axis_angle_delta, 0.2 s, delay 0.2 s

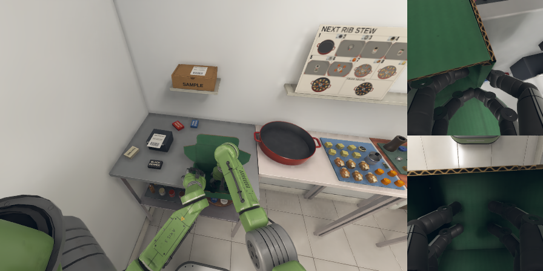R 490 -6 17, 1 0 -100, -2 100 0, 36, tips 18 -26 147, 18 26 146, -18 26 147, -18 -26 147. L 497 131 70, 76 20 -62, -3 96 28, 14, tips 18 14 145, 18 -16 144, -18 -6 146, -18 4 147. Base. Camera 106 15 754, 68 12 -72, 18 -98 0

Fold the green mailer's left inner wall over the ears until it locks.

right position: -0.4 -0.2 -1.5; rotation: -0.05 0.97 -0.24 0.7; gripper: 5.2; thumb: 0.0 0.0 0.1; index: 0.0 1.5 0.3; middle: 0.0 0.0 0.1; ring: 0.0 -0.3 0.2
left position: 0.1 0.0 -0.1; rotation: -1.00 0.04 0.00 3.9; gripper: 0.0; thumb: 0.0 -1.9 -0.8; index: 0.0 1.9 -0.8; middle: 0.0 3.1 -1.8; ring: 0.0 -3.1 -1.9
base: 0.0 0.0 0.0
